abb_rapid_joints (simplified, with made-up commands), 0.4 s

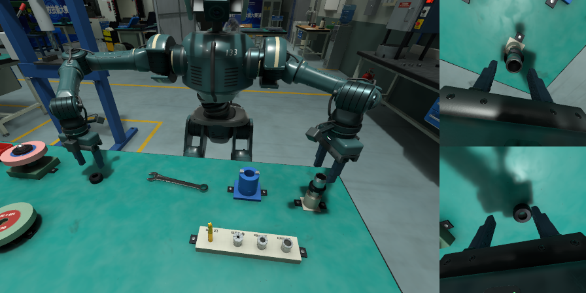R joints 90 81 -103 111 -95 77 -145, 381 -404 60, 1 0 -100, 8 100 0, 66. L joints 59 65 -48 107 -98 106 -40, 425 349 150, 1 0 -100, -97 -23 -1, 55. Torso joints 364. Base. Camera 864 106 515, -81 -9 -58, -12 99 1
T_ROB_R: MoveAbsJ [89.6,81.5,-102.9,111.0,-95.4,77.1,-145.1], v10, fine, tool0;
T_ROB_R: g_MoveTo 65.7;
T_ROB_L: MoveAbsJ [59.3,65.4,-48.4,107.5,-98.4,105.7,-40.4], v10, fine, tool0;
T_ROB_L: g_MoveTo 54.8;
Set_torso [363.7];
Set_base [0.0,0.0,0.0];

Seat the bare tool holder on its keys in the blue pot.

T_ROB_R: MoveAbsJ [91.7,74.8,-110.3,106.5,-95.7,71.4,-142.7], v100, fine, tool0;
T_ROB_L: MoveAbsJ [56.9,66.8,-50.8,108.3,-99.7,101.2,-40.6], v80, fine, tool0;
Set_torso [361.7];
Set_base [-0.1,-0.1,0.0];
